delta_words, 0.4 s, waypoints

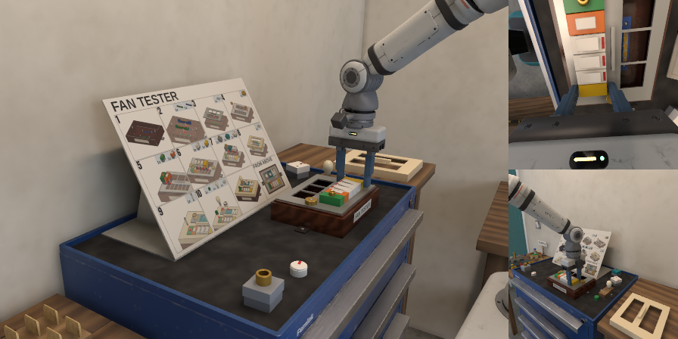R 221 323 946, 0 100 0, -84 0 55, 51. Camera 389, 0 30 95, 100 -1 0

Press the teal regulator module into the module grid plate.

R left 4 up 22 away 5 tipaway 0 open 6
